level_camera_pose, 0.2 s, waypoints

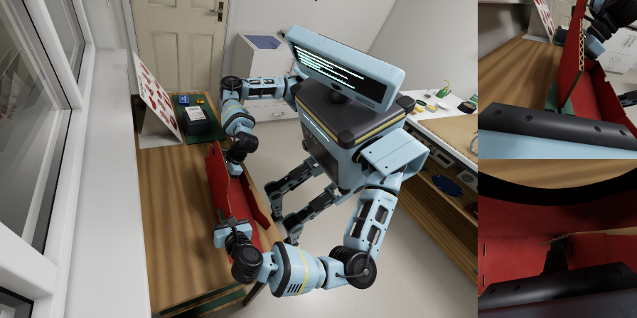R 23 701 556, -41 89 -20, -45 -1 89, 0. L 47 649 383, -32 33 89, 94 5 33, 3. Base. Camera 734, 11 71 70, 99 -16 0
R506675389459589480455499589000 L512662346468533589594505533003 B500500500

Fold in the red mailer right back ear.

R503676385457589488470499595001 L512664346467534588594504533003 B500501500
